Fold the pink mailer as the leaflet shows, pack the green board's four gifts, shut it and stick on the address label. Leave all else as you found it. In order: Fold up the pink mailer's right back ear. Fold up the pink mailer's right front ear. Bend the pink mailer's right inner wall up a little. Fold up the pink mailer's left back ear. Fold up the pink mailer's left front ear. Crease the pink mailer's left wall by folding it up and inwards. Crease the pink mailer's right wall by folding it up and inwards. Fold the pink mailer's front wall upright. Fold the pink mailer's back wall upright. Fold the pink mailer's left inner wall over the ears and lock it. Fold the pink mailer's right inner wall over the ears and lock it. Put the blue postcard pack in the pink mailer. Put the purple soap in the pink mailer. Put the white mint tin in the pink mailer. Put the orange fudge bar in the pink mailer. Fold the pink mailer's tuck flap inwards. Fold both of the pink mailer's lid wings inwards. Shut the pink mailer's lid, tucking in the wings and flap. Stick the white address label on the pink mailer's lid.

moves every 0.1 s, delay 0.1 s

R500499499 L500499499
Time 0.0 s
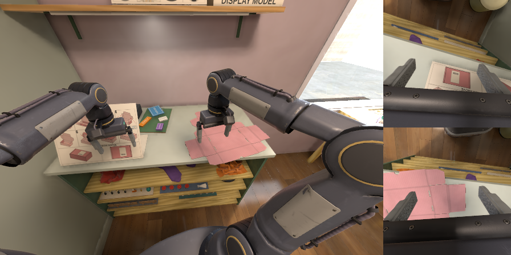C539 R526587344500600500405500470110e570532279 L430593335500600500405500470110e422534257 E482540

R500497499 L500497499
R500492499e500492500 L500492499e500492500
R500485499e500484500 L500485499e500484500
R500478498e500480500 L500478499e500480500
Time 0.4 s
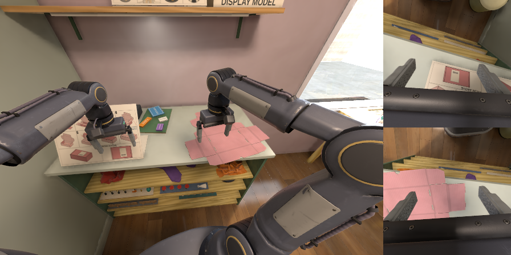C539 R526587344500600500405500470110e570533279 L430593335500600500405500470110e422535257 E482540

R500474499e500480501 L500474499e500480500
R500474499e500479501 L501474499e500479500
R500479499e500480501 L501479499e500480500
R500480499e500480500 L500480499e500480500
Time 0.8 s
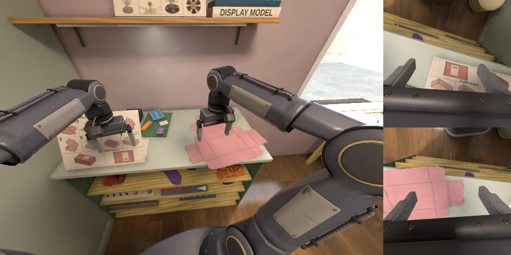C539 R526585344500600500405500470110e570533279 L430591335500600500405500470110e422535257 E482540

R500480499e500480500 L500479499e500480500
R500480499e500479500 L500480499e500480500
R501480499e500480500 L500480498e500480500
R500479499e500480500 L500480499e500480500
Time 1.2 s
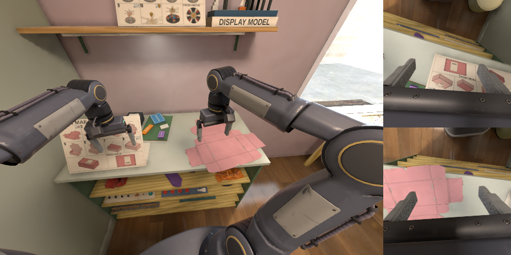C539 R526586344500600500405500470110e570533279 L430591335500600500405500470110e423535257 E482540

R500481499e500480500 L500481499e500481501
R500485499e500480500 L500485499e499480501
R500493499e500487500 L500493499e499487500
L500498499
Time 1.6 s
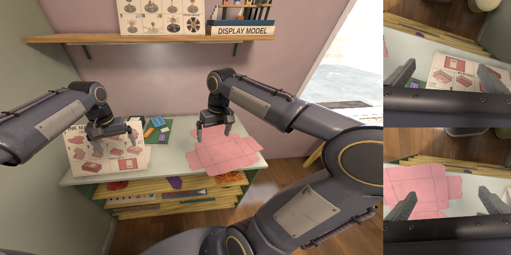C539 R526587344500600500405500470110e570533279 L430593335500600500405500470110e422535257 E482540

hold
hold
hold
B500499500
B500494500
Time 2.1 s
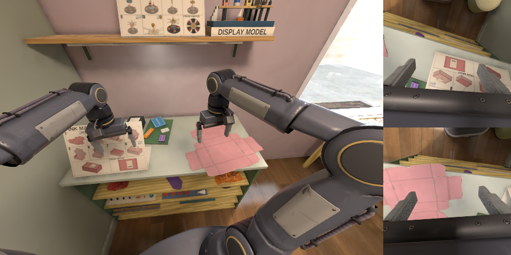C539 R526587344500600500405500470110e570532279 L430593335500600500405500470110e422534257 E482540

B501484500
B501474500
R504500500 B501465499
B501458499
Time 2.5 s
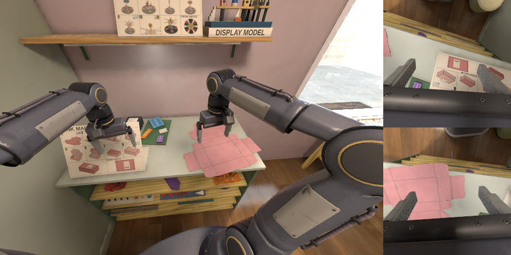C539 R526587344500600500405500470110e571532279 L430593335500600500405500470110e423534257 E482540

B502451499
B502445499
B502438499
B502436499
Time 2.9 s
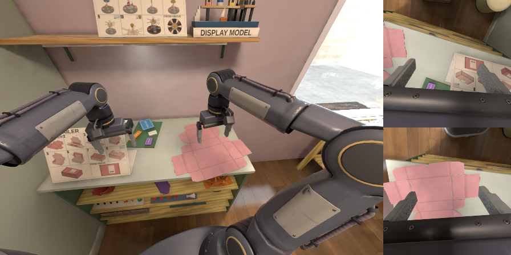C539 R526587344500600500405500470110e571532279 L430593335500600500405500470110e423534257 E482540

B503432499
B503433499
B502435499
B502435499
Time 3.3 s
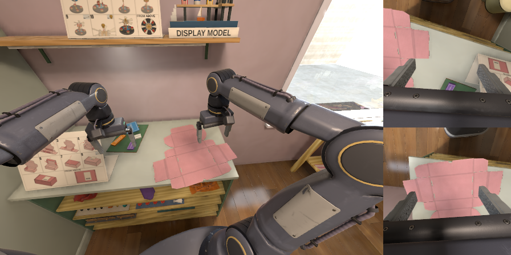C539 R526587344500600500405500470110e569532279 L430593335500600500405500470110e422534257 E482540

B502440499
B502444500
B502450500
B502458499
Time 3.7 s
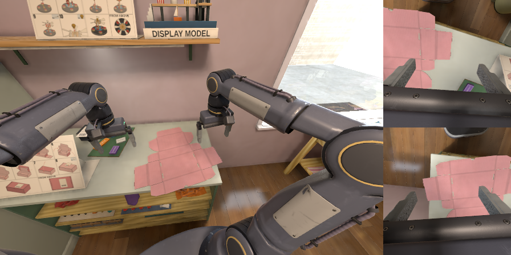C539 R526587344500600500405500470110e569532279 L430593335500600500405500470110e422534257 E482540

B501466499
B501476500
B501485500
hold
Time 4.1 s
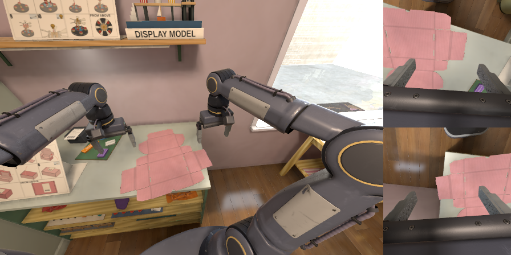C539 R525587344500600500405500470110e569532279 L430593335500600500405500470110e421534257 E482540

hold
hold
hold
hold
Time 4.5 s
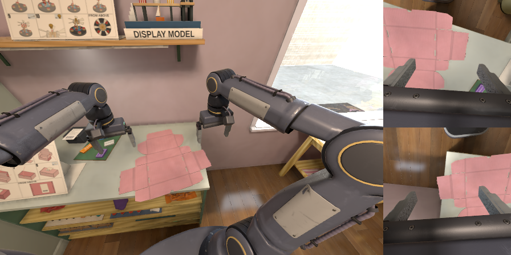C539 R526587344500600500405500470110e570532279 L430593335500600500405500470110e423534257 E482540

hold
hold
R499503502500500500460 L499503501500500500460
R493519517500500500460 L492520511500500500460
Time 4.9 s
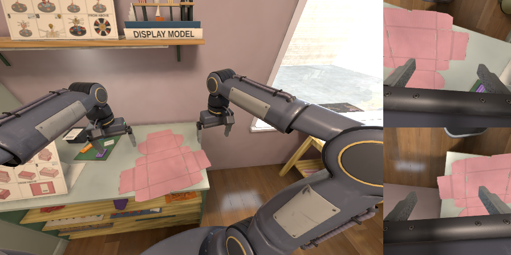C539 R526587344500600500405500470110e570532279 L430593335500600500405500470110e422534257 E482540

R487536533500500500460 L484540523500499500460
R485544541500499500500 L480549529
R484545542501499500460 L479549529501500500460
R485544541501500500460 L480548527501500500460
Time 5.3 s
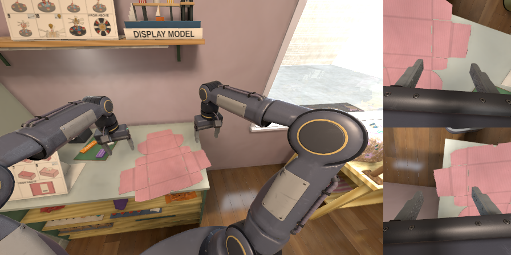C539 R520604359500600499405500470078e565534292 L423611345500600499405500469075e421538266 E482540

R485544540501500500460 L481547527501499500460
R485544540501499501460 L481547528501499501460
R484545542501499501460 L480549529501500501460
R484545542501499500472 L481549528501500500460
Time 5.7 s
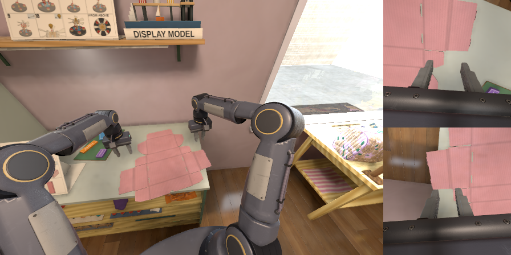C539 R514623377500600499405500469021e556542311 L415632358500600499405500469041e418548281 E482540

R484545542 L482545526501499500466
R484545542 L489528516
R486541538 L497508504
R492525522
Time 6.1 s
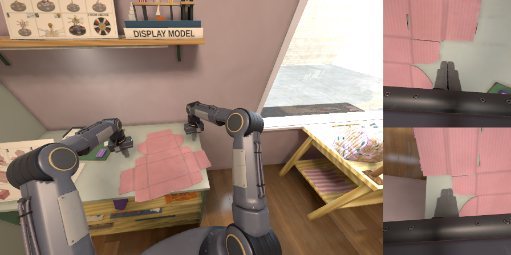C539 R507644395501600499405500468000e546558329 L409648367500600500405500468000e416561293 E482540

R498507507
R500498500
hold
hold
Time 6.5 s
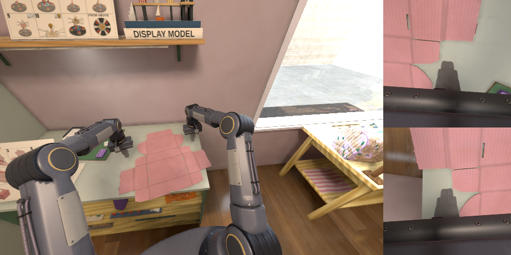C539 R505648399500600500405500468000e542564334 L409648367500600500405500468000e416561293 E482540

L500499499
R500498499
L500498498
R500498499
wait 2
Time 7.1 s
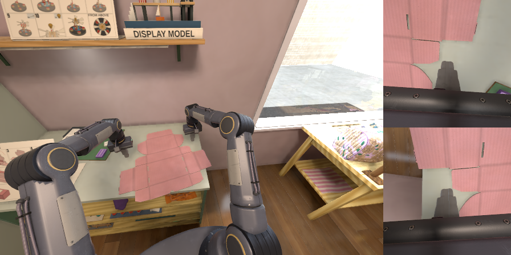C539 R505647399500600500405500468000e542564334 L409647367500600500405500468000e416561293 E482540

hold
R501517501 L501517501
R501535503 L501535503
R501543504 L501542504
R501538503 L501537503
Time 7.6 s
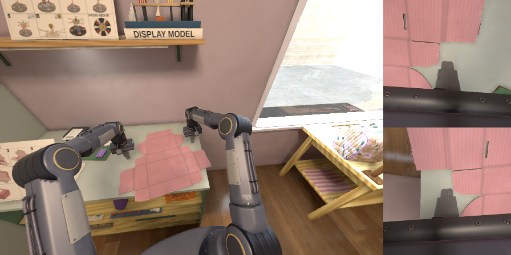C539 R505655400500600500405500468000e542568337 L409655368500600500405500468000e416564296 E482540

R501528501 L501528501
R501520500 L501520500
R500514500 L500514499
R500510499 L500511499
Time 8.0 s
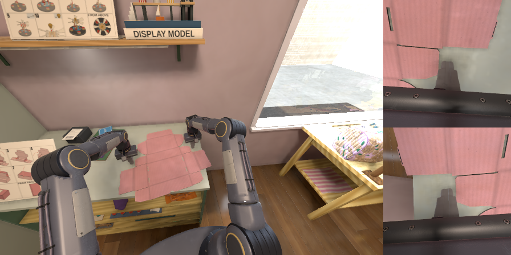C539 R506669401500600500405500468000e540575340 L409669369500600500405500468000e415571300 E482540

R500506499
L500506499
hold
hold
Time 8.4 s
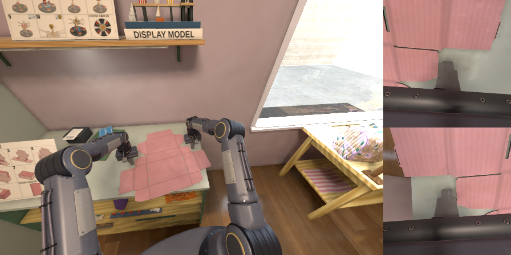C539 R505670402500600500405500468000e540576341 L409670370500600501405500468000e415572302 E482540

R501504498 L509492501
R501502498 L520480504
R501501497 L534480510
L544491513
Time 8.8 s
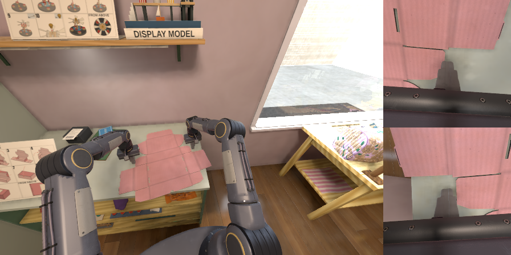C539 R506670402500600500405500468000e540575341 L412668370500600500405500468000e418570301 E482540

L548497515
L545499514
L534503510
L523508506
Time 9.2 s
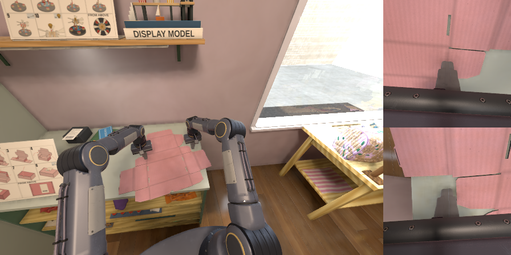C539 R506670402500600500405500468000e540575340 L432664376500600500405500468000e428571305 E482540

L510512503
R500501497 L502513500
R496501496 L499511499
R492500495 L500509499
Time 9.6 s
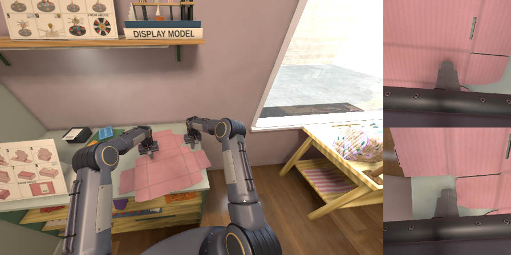C539 R506670401500600501405500468000e540575340 L438669378500600500405500468000e432575308 E482540

R491497495 L500510499
R494492497e501500500
R494484497e502496498
R491476496
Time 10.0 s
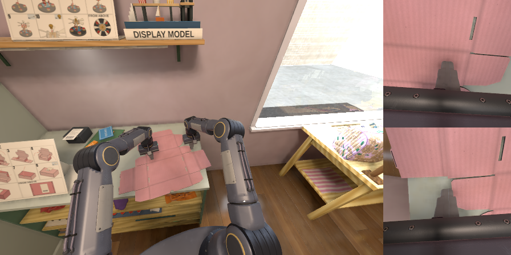C539 R503669401501600501405501468000e539575341 L438669379500600500405500468000e431575309 E482540

R486472495
R481473493
R476477491
R472482490
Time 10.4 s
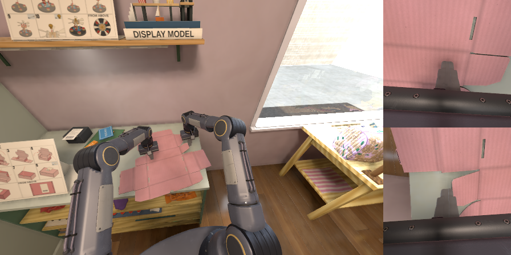C539 R499658400501600500405501468000e538570338 L438669379499600500405500468000e431576309 E482540

R469488489
R469495489
R471500489
R472505489
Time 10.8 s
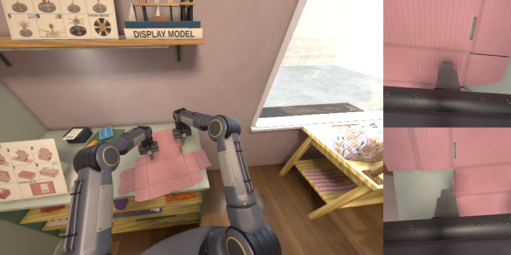C539 R489653396501600500405501468000e531568336 L438669379500600500405500468000e432576309 E482540

R475511491
R479518493
R489526496
R496531498
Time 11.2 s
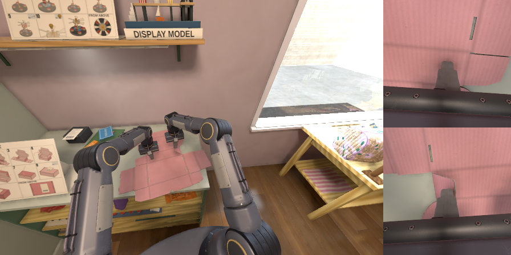C539 R476658392500600500405500468000e525571337 L438669379500600500405500468000e432576309 E482540

R502525500
R505512501
R512491503
R521473507 L500508498
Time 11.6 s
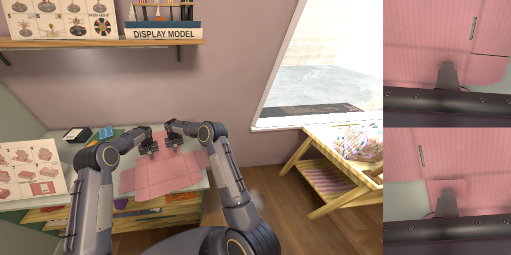C539 R476668392500600500405500468000e523576338 L438669379500600500405500468000e432575309 E482540

R532474511 L500501498
R540484510 L501493495
R540495491 L507490479e495480489
R534500469 L513492461
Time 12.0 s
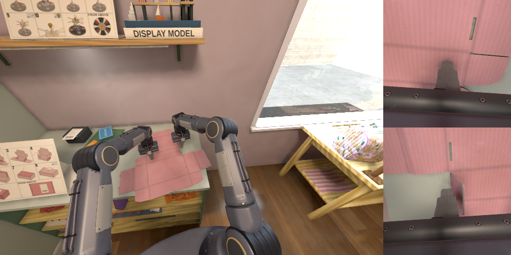C539 R489659395500600500405500468000e532570336 L439668378500600500405500468000e432574307 E482540

R531503458e529474485 L516495452
R530505459 L515497453
R530506460 L516498455
R530505460 L516498454
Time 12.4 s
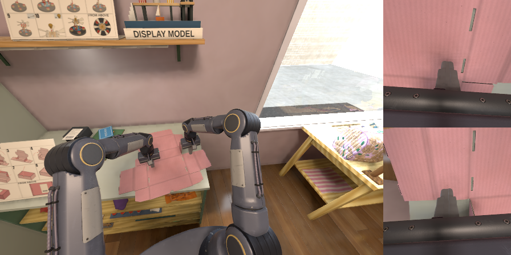C539 R504660380500600501405500468000e545558330 L445666360500600501405500468000e431560298 E482540

R530505460 L515498453
R529505460 L515498454
R528509459 L515501455
R523513462 L513504461
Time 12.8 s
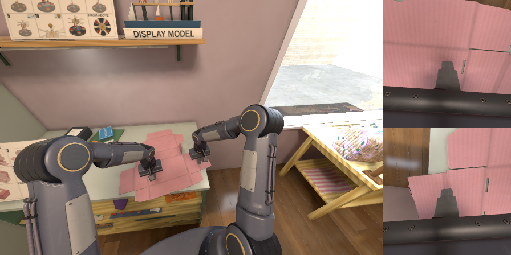C539 R517663363500600500405500468000e554549320 L452666340500600501405500468000e433549289 E482540

R514515473 L508509474
R505514486 L504512487
R500509495 L501509496
L500503499
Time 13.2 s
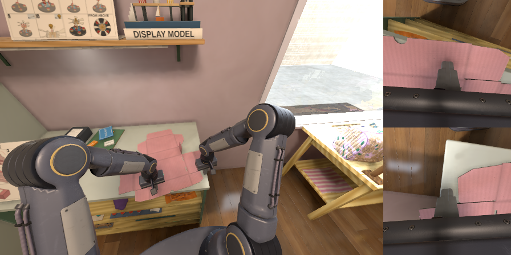C539 R523669351500600500405500468000e556547318 L455669328500600501405500468000e436546287 E482540

hold
R500499499
R499500499 L500503499
R495500497 L500506499
R491500496 L500509499
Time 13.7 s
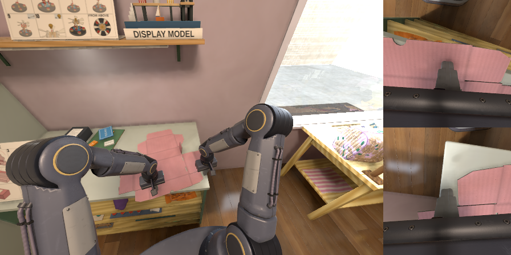C539 R523670351500600500405500468000e555547319 L456669328500600500405500468000e436547287 E482540

R492498497 L500510499
R495493498
R495483498
R492476497500499501500
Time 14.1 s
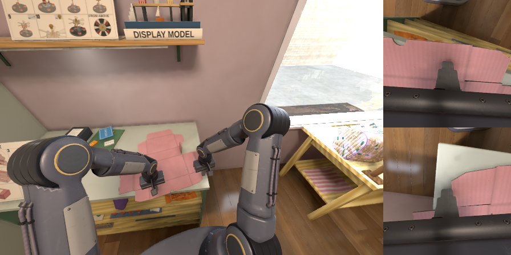C539 R520669350501600500405501468000e553547319 L455670328499600501405500468000e436547288 E482540

R487474495 L500510499
R482474494
R477477492
R474482491
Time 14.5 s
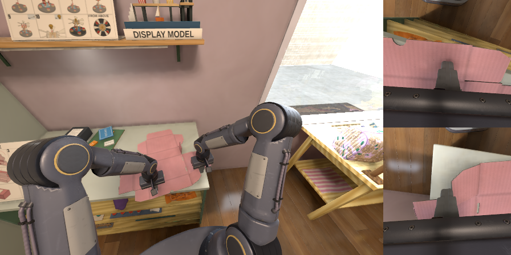C539 R516658349501600500405501468000e555542312 L455669328499600500405499468000e436547288 E482540

R471488490
R469494489
R469502489
R471509490
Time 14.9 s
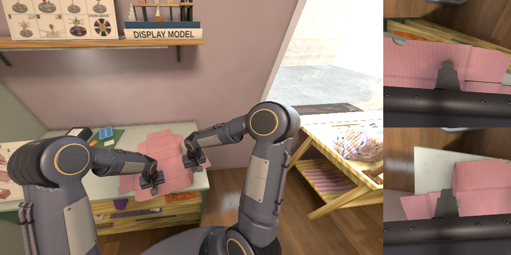C539 R505652345500600500405500468000e551540311 L455669329499600501405500468000e436547288 E482540

R475516491
R479519493e481510514
R487526495e483513517
R496531498
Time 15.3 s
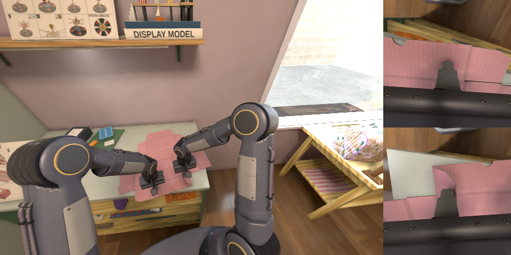C539 R494658341500600500405500467000e542543315 L456669328500600501405500468000e436547288 E482540

R502524499
R505511501
R512490504
R520473506 L500509499
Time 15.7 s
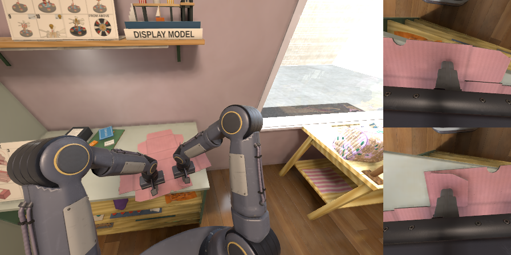C539 R494668341500600500405500468000e538548320 L456670328500600500405500468000e436547288 E482540

R532475510 L500501499
R540486515 L499493501
R538495525 L496490511
R534501535 L492492522
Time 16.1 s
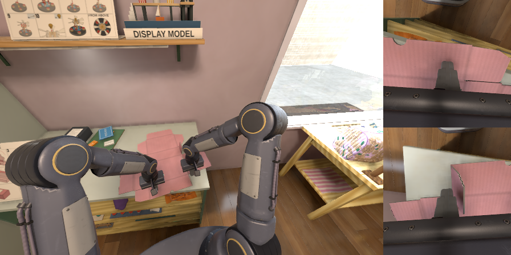C539 R506659346500600500405500467000e550543314 L455668328500600500405500468000e436546286 E482540

R531505541 L490496527
R530506541 L490497528
R529506539 L491497526
R530506540 L490497527
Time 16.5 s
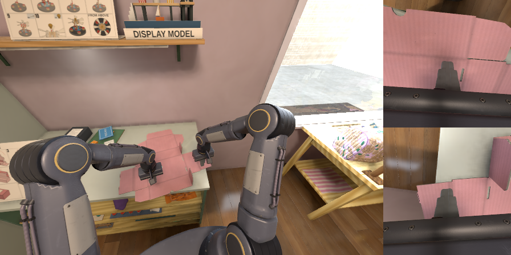C539 R521660362500600500405499467000e557548318 L452666339500600500405500468000e433549289 E482540

R527510538 L490500526
R523515534 L491504523
R513518523 L495510515
R505518511 L497513508
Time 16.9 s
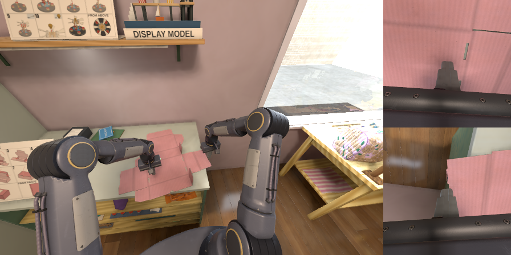C539 R533665379500600500405499467000e561556326 L448666351500600500405500468000e432555295 E482540

R500511503 L498508502
L499502499
hold
hold
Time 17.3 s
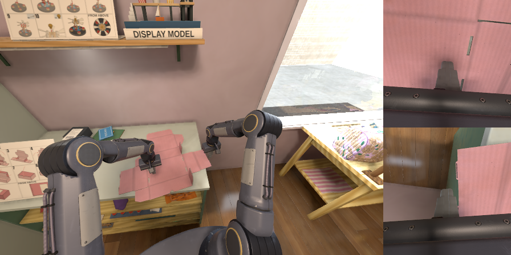C539 R534670383500600500405500467000e560560330 L447669353500600500405500468000e432558297 E482540

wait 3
R499500499
hold
R499499499
hold
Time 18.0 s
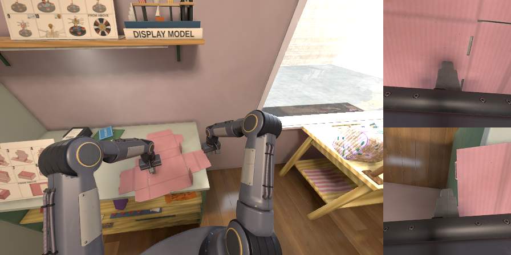C539 R534670383500600500405500467000e560560330 L447669353500600500405500468000e432558297 E482540

hold
R495499497 L499506499
R491499496 L499509499
R491496496 L499510499
R494492498
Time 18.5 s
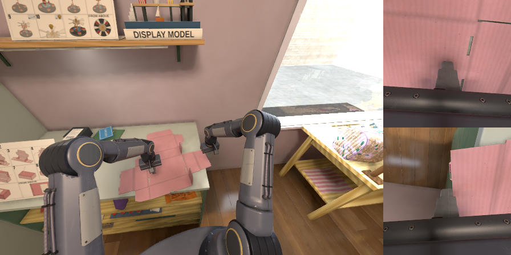C539 R531670382500600500405500467000e559560330 L447670354500600500405500468000e432558298 E482540

R492480497
R487470495
R479467493
R472470490e496488489 L500510499
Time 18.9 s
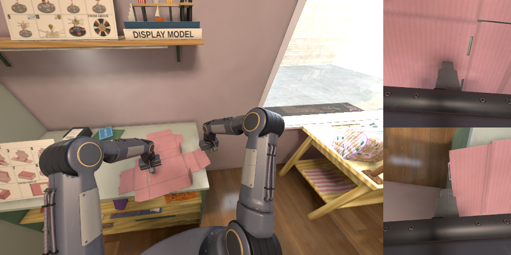C539 R529661382501600500405501468000e558556327 L446670354500600500405500468000e431558298 E482540

R467477488
R463485487
R461494486
R462503487
